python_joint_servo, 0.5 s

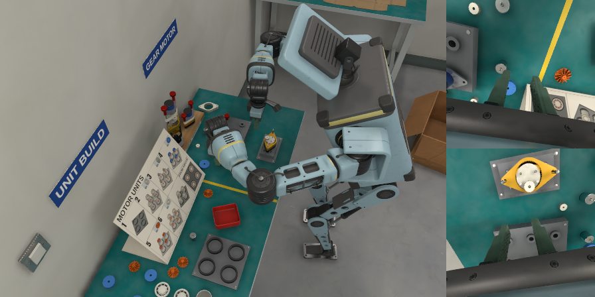R joints 111 24 -85 114 87 -95 98, 409 -53 129, 0 0 -100, 15 99 0, 36. L joints 111 29 -87 88 85 -91 47, 552 138 103, 0 0 -100, 21 98 0, 34. Torso joints 406. Base. Camera 364 1060 1395, 11 -60 -79, -99 -13 -4
right.servo_j([1.942, 0.416, -1.475, 1.990, 1.520, -1.659, 1.715])
right.gripper.move(0.036)
left.servo_j([1.942, 0.500, -1.516, 1.532, 1.491, -1.581, 0.822])
left.gripper.move(0.034)
torso.move(0.406)
base.move(0.000, 0.000, 0.000)

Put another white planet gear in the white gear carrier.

right.servo_j([1.945, 0.543, -1.482, 1.665, 1.498, -1.627, 1.130])
right.gripper.move(0.054)
left.servo_j([1.937, 0.457, -1.527, 1.715, 1.484, -1.586, 0.626])
